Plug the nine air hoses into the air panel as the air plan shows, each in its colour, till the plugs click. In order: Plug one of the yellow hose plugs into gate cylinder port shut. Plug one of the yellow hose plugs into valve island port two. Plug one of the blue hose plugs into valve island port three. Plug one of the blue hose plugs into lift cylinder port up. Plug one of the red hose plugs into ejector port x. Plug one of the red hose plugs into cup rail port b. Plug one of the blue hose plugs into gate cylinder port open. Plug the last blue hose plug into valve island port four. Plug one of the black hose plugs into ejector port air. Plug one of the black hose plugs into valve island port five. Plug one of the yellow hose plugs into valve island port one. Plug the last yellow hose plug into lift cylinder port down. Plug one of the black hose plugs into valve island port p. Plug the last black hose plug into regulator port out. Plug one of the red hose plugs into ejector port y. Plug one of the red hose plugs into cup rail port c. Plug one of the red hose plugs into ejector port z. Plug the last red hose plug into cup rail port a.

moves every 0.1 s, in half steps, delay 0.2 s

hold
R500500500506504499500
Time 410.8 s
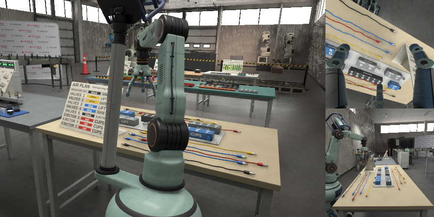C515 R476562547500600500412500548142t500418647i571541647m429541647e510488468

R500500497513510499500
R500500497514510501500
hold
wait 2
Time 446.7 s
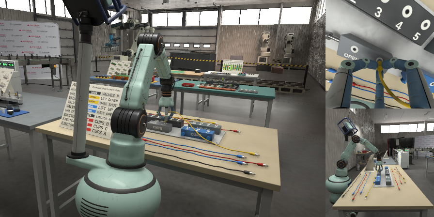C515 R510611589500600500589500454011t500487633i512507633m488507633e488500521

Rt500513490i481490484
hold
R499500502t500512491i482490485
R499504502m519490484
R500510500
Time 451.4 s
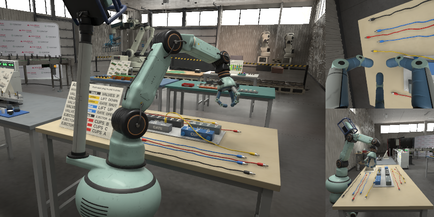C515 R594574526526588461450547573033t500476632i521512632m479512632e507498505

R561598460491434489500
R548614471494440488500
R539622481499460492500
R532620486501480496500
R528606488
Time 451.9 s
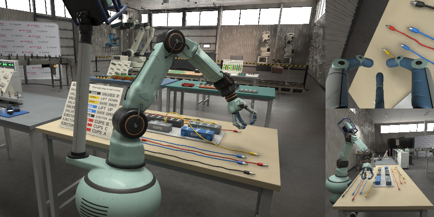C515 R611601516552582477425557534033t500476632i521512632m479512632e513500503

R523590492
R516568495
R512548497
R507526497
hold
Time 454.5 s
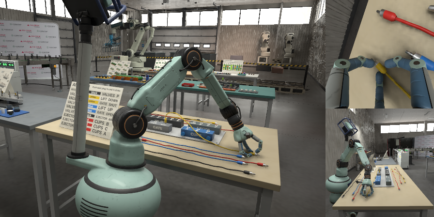C515 R619629512550582473427557538026t500479633i518510632m481510632e530515508

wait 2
Rt500503500i498499500m502499500
Rt500505500i496497500m504498500
R499500502t500505500i496497500
Rt500504500i495497500m504498500
R499500502t500504500i495498500m504498500
Rt500504500i495498500m504497500
Rt500504500i500500499m500500499
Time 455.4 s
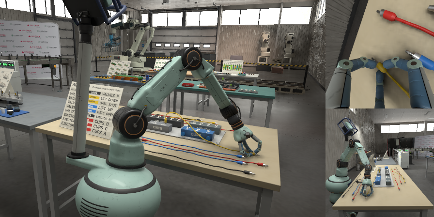C515 R619628512550582473427557538016t500484633i514508633m485508633e530515508

Rt500500499i497499498m503499498
R500502500t500502498i494497496m506498496
Rt500502497i493496495m507497496
Rt500503497i492496495m508497495
Rt500503498i491497494m508497495
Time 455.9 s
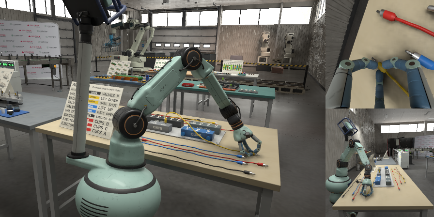C515 R619629512550582473427557538013t500486632i513506633m486507633e530515508

hold
Rt500501500m509498495
Rt500500501
R495492504i490498494
R487478508
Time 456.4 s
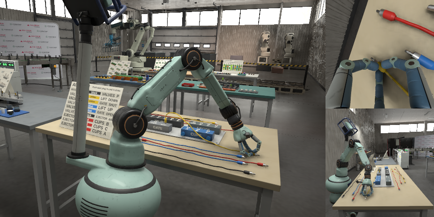C515 R619629512550582473427557538011t500489630i513505633m486506632e530515508

R476460512
R464444519i490499494
R455426524
R447416528m510498494
R443408531t500499501
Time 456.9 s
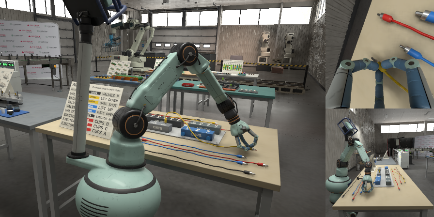C515 R612618515551582473428557538011t500489630i513505633m486506632e520506507

R440406531
R440404531502500504500
R440404531505498511500t500499501
R439408537507496517500i489499493
R436416545509496521500
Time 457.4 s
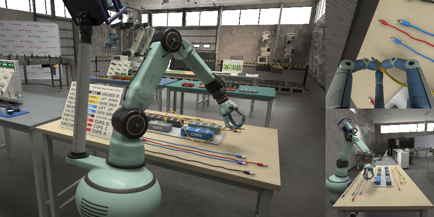C515 R597593524550583474427556539011t500488630i513505633m487506632e501493501

R431426554511496523500m509499494
R425438562511494525500t500500501
R422456570511492525500m510499494
R422470577512492528500
R420484583512494531500t500499501
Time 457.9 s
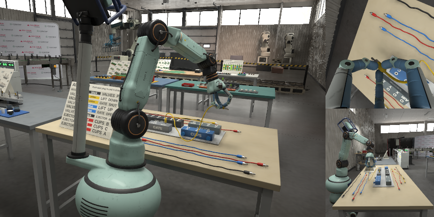C515 R577573538534593485416537539011t500488631i513506633m486507632e490489497

R423494585512494531500i489499493
R423500585512492531500
R422500587514492532500
R422502587513492534500
R423502585513492534500
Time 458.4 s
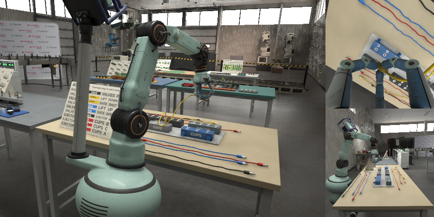C515 R555570561509600496407510535012t500487631i513506633m487508632e491491501

R423502585513492534500
R422502587511492535500
R423502585510492534500
R422504587511492533500
R423504585509492531500t500500501
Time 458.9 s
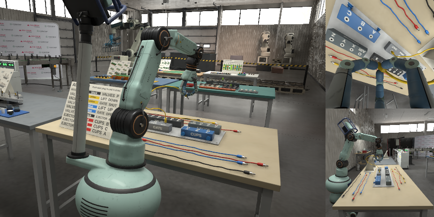C515 R533570584479598506406478528012t500487632i513505633m487508632e496497512

R423502585509494531500m510497494
R423508590508494530500
R424516588507494527500
R430534583507494527500
R438556579507494527500
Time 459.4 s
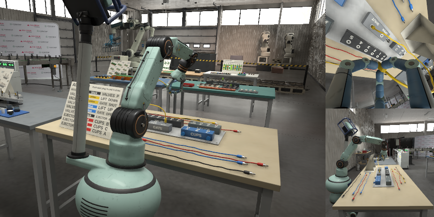C515 R511570607453588510414452519012t500487632i513506633m487508632e499507527

R456580564506496522500
R472600552504498518500
R488604533503498512500
R499594519i489500494
R505576511
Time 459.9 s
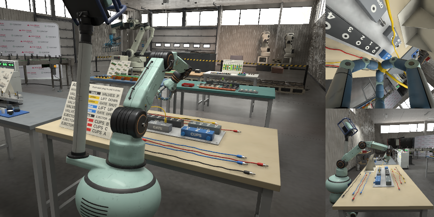C515 R498589625436576510425436513012t500487632i513506633m487508632e503524542

R504556508
R502532504
hold
hold
hold
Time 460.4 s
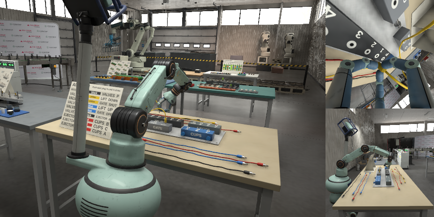C515 R498605627435575511425434512012t500487632i513506633m487508633e505530545

hold
hold
hold
hold
hold
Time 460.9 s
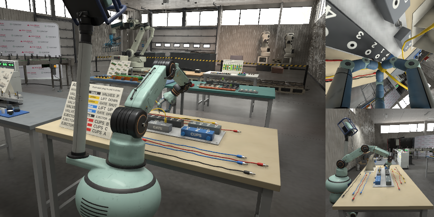C515 R498605627435576511425435512012t500487632i513506633m487508633e505530545

R503504500494500501500
R508508499492500501500
R510510500492500501500
R511508498490500503500
R510510497489500502500
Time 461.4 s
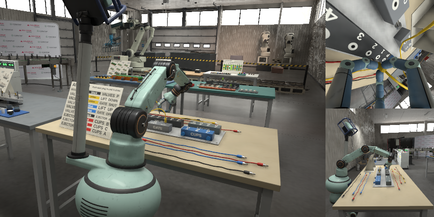C515 R499606627435576508426435515012t500487632i513506633m487508633e506533547

R510510497490500500500
R508508499492500501500
R508506499490500503500
R506506499m510497493
hold
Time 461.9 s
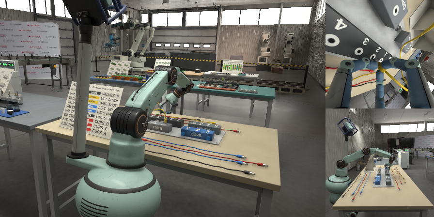C515 R502608626434575501427435521012t500487632i513506633m487508633e508540549

hold
R500500500
hold
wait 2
R497500500500502500500
R493502500503504500500
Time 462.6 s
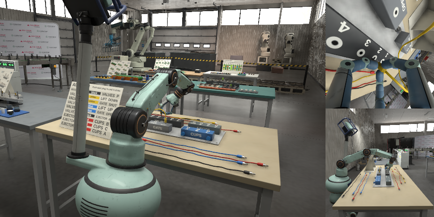C515 R502608626433575500427435522012t500487632i513506633m487508633e508541550

R490502500503506500500
R492502501503506500500
R492502501
R492504501501504498500
hold
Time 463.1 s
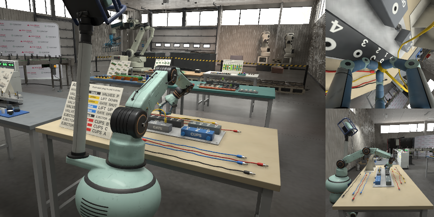C515 R500609626434575504428435524012t500487632i513506633m487508632e507537548

R497502500500502500500i490500494
R500504500
R500506500
R500506500
R500500500
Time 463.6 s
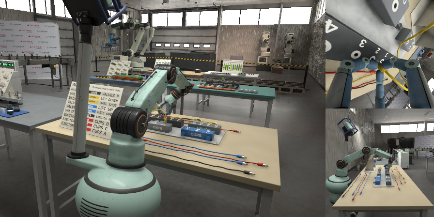C515 R499610626434575505428435525012t500487632i513506633m487508632e506536548

hold
hold
hold
hold
hold
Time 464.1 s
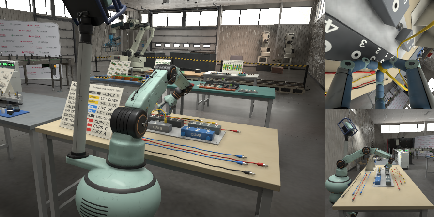C515 R499610626434575505428435525013t500487632i512506633m487508632e506536548

Rt500501499i488499493m511496492
R503500500t500503498i486498491m513495490
R504502498m514494490
R504504498
R501506498m513495491
R501508498
R501510498500500500500t500501500
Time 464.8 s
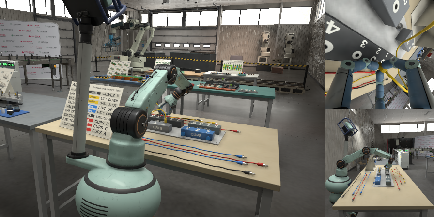C515 R500610626434575505428435525011t500489631i512507633m487508632e507536548

R500512500
R500512500t500500501
R500500500500500500500
Rt500499502
hold
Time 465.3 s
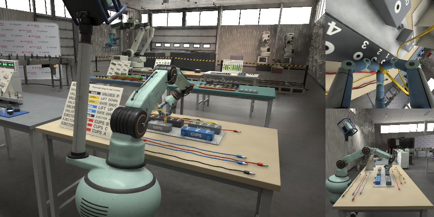C515 R500611626434575505428435525011t500490630i512508632m487509632e507536548

Rm514495490
hold
hold
hold
R500494500
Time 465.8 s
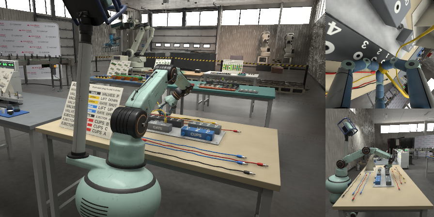C515 R500611626434575505428435525011t500489631i512507632m486508632e507536548

R500486500
R500482500m514496490
R500482500
hold
R500496500
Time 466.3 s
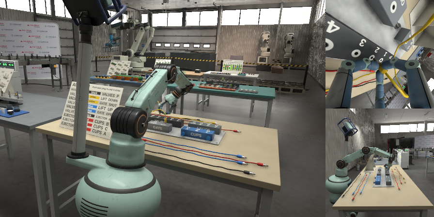C515 R500607626434575505428435525011t500489631i512507632m486508632e506535547

hold
Rt500499501
hold
hold
R502504501507502500500
R503510500514506501500
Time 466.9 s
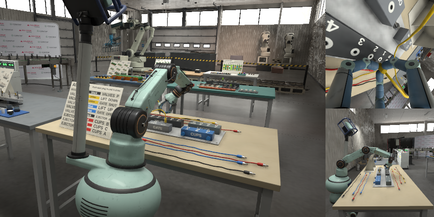C515 R500607626434575505428435525011t500488631i512507632m486508632e506535547

R505510496517506500500
R505508496516506499500m515496490
R503504500510504497500
R500502500
hold
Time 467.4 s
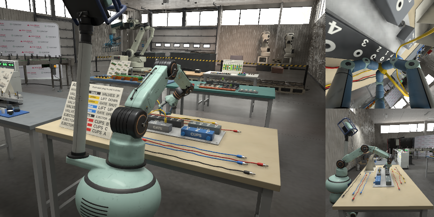C515 R501609626435574517429432520011t500488632i512507632m487507632e506528543

hold
hold
hold
R498502499499500502500m515497490
R494502501496500499500
R493504503494500498500
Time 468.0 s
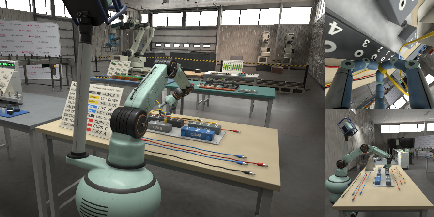C515 R501609626435574518429433520011t500488632i512507632m487507632e506528543

R492504501494500498500
R494504501496500499500
R497504500
R500504500
R500504500i486497491
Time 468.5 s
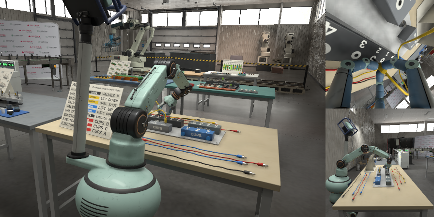C515 R499610626436575515428434523011t500488632i512507632m487508632e505530545

R500504500
R500504500
R500506500
R500500500
hold
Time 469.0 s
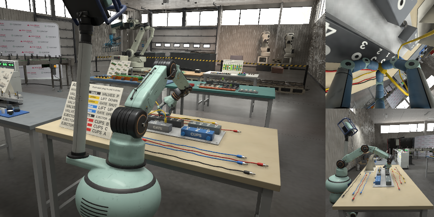C515 R499611626436575515428434523012t500488632i512507632m487508632e505530545

hold
hold
hold
hold
hold
hold
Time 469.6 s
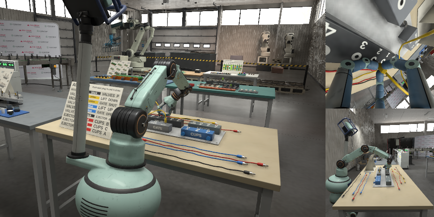C515 R499611626436575515428434523012t500488632i512507632m487508632e505530545

hold
R503500500
R504502498
R503504500t500505496i489494492m511493493
R503508500m511493493
R502508501
R500510500
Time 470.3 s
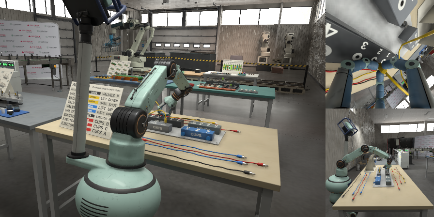C515 R500611626436575515428434522010t500489631i512506632m487508632e506530545

R500510500t500502499
R500512500t500501500i488496492m512495492
R500512500
R497510500i487496492
R498510499t500500501
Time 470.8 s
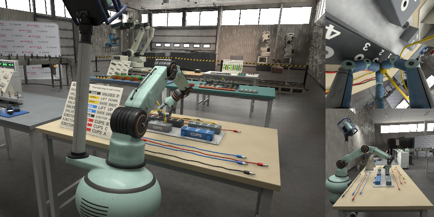C515 R500613626436575515428434522009t500491629i513505632m487507632e506531545

R500500500m512495492
hold
Rt500500501i487497491
Rm513496491
hold
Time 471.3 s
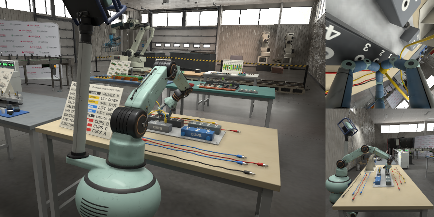C515 R500613626436575515428434523009t500491629i512505632m487507632e506531545

hold
Ri490498494m510497494
Ri497499498m503499498
Rt500499500i501501500m499501500
Rt500496500i503502500m497502500
Rt500494500i506504500m495503500
Rt500492502i506505500m495503500
Rt500492503i503503500
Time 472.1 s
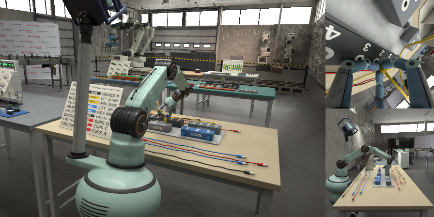C515 R500613626436575515428434523013t500488629i514506633m485508632e506531545

R500502500t500491504i501502500m500501500
Rt500490505
Rt500490505
R500506500498500496500t500490505
R500504500494500481500t500490505
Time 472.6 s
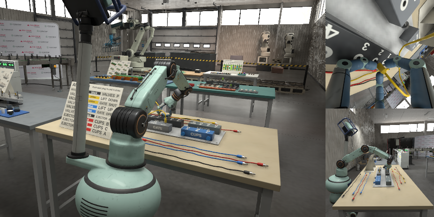C515 R500612626436576515428435522023t500483630i518510633m482510632e506530545

R497504500491500464500t500490505
R496500502490500456500t500491504
R496496502490500453500t500495502
R493492503490500453500t500503499
R493492503488500455500t500507497
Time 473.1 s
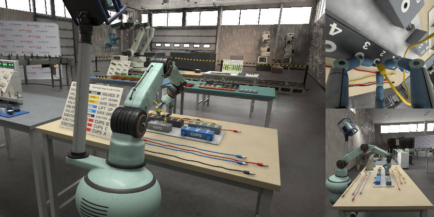C515 R500613626459591509413458526030t500472636i518510633m482510632e497524544

R493492503490500453500
R495494504492500457500t500504498
R496496502494500474500
R499498502
hold
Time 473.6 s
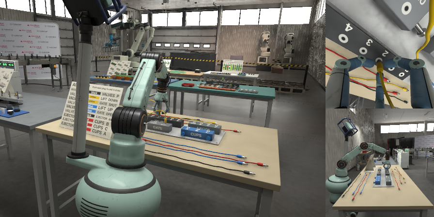C515 R499611626498600500404498528026t500479633i518510633m482510632e487521545

hold
Rt500504500i496498500m504498500
hold
Rt500504500i496498500m504498500
Rt500504500i496498500m504498500
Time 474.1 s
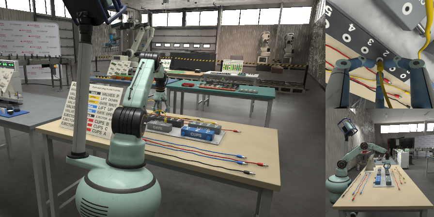C515 R499611626499600500404499528024t500480633i518510633m483510632e487521545

Rt500504500i496498500m504497500
Rt500504500i496497500m499500500
Rt500504500i496497500
Rt500500499i499499499m501499499
Rt500505496i492496494m511494494
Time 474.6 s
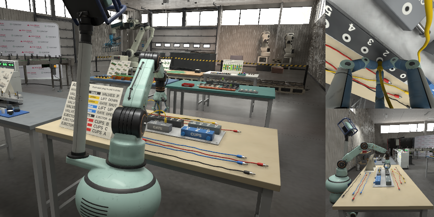C515 R499611626499600500404499528012t500487633i512507633m487508633e487521545

Rt500508493i487493489m516491489
Rt500509494
hold
hold
R500504500
R500508500
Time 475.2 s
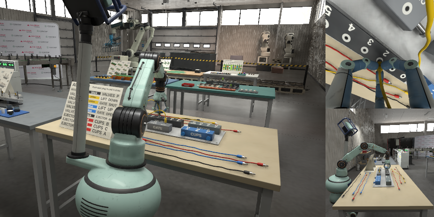C515 R499611626499600500404499528009t500488632i511505632m488507632e487521545

R500512500t500509494i487494490m514492490
R500516500t500510493i485493488m516491488
R500520500t500511492i483492486m518490486
R500522500t500512492
R500524500
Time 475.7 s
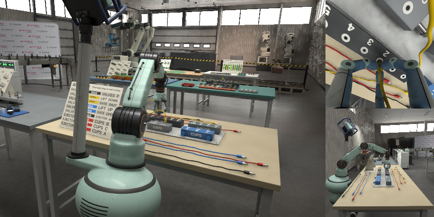C515 R499612626499600500404499528009t500488631i511506631m488507631e487522545

R500526500t500512492i483490486
R500522500
hold
hold
R500518500t500509495i487493491m513492491
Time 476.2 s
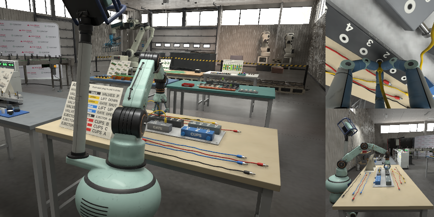C515 R499613626499600501404499528009t500488631i511506631m488507631e487522546

R500516500t500503499i496498498m505497498
R500514500t500499500i501500500m499500500
R500512500t500496500i503502500m497502500
R500508500t500494500i505503500m495503500
R500496500t500488501i511507501m490506501
R500478497i509506501m493504501
R498460496t500494501i506504501
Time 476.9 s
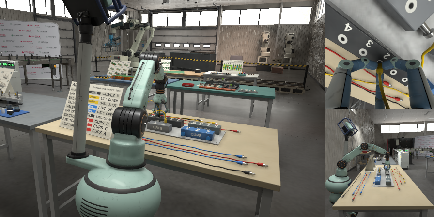C515 R499615626499600500404499528018t500483631i514508631m484509631e487522546

R497438493
R499422492
R497404488500508497500
R494394481498520496500
R491400471495542494500
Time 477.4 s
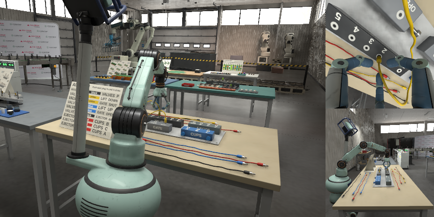C515 R499599625500600500404500529034t500475632i521513632m479512632e485515540

R490418463494560491500
R486436455493568490500
R483450448490570490500
R484466444489568492500
R483478441487568493500
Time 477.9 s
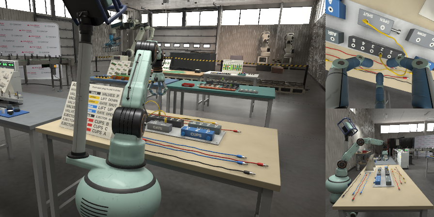C515 R496576615506600494429508570033t500475632i522513632m479512632e482506532

R482486440486570495500
R483492441485570497500
R484498444486570499500
R484500444486568499500
R484500444486568502500
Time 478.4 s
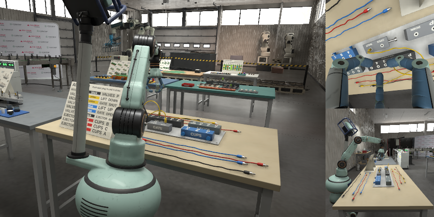C515 R491571598503598479487521597033t500475632i522513632m479512632e481501524

R486502445486568505500
R487502443488568506500
R485502442488570506500
R484504444489568509500
R484510444490568510500
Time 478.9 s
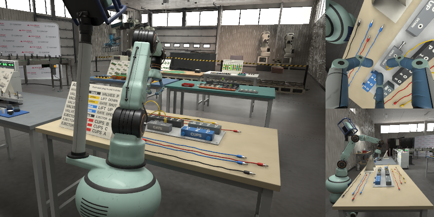C515 R487571582483595472547532582033t500475632i522513632m479512632e483495514

R481518444490568510500
R477526446492570511500
R477536454495568514500
R478546459498568513500
R475556470498568513500
